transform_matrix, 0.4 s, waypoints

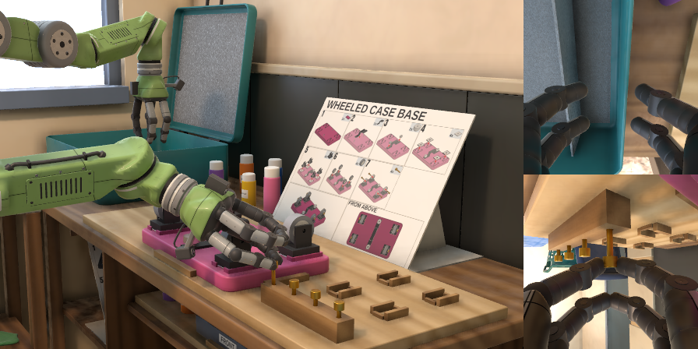R 435 -383 98, 57 -70 -42, 78 63 0, 7, tips 19 -12 146, 18 12 146, -18 4 143, -18 -6 143. L 607 424 156, 0 0 -100, -1 -100 0, 43, tips 18 30 146, 18 -29 146, -18 -29 146, -18 29 146. Base. Camera -134 -1233 404, 53 83 -19, 84 -54 0
right matrix: -0.269 0.777 0.569 0.435 0.327 0.629 -0.705 -0.383 -0.906 -0.004 -0.424 0.098; gripper: 0.007; thumb: 0.019 -0.012 0.146; index: 0.018 0.012 0.146; middle: -0.018 0.004 0.143; ring: -0.018 -0.006 0.143
left matrix: 1.000 -0.010 -0.001 0.607 -0.010 -1.000 0.001 0.424 -0.001 -0.001 -1.000 0.156; gripper: 0.043; thumb: 0.018 0.030 0.146; index: 0.018 -0.029 0.146; middle: -0.018 -0.029 0.146; ring: -0.018 0.029 0.146
base: 0.000 0.000 0.000

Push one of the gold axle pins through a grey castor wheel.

right matrix: -0.277 0.788 0.550 0.443 0.435 0.613 -0.659 -0.382 -0.857 0.057 -0.513 0.132; gripper: 0.000; thumb: 0.018 0.006 0.137; index: 0.018 -0.016 0.130; middle: -0.018 -0.015 0.132; ring: -0.018 0.013 0.133
left matrix: 1.000 -0.008 -0.001 0.608 -0.008 -1.000 0.008 0.425 -0.001 -0.008 -1.000 0.156; index: 0.018 -0.029 0.147; middle: -0.018 -0.028 0.146; ring: -0.018 0.028 0.146
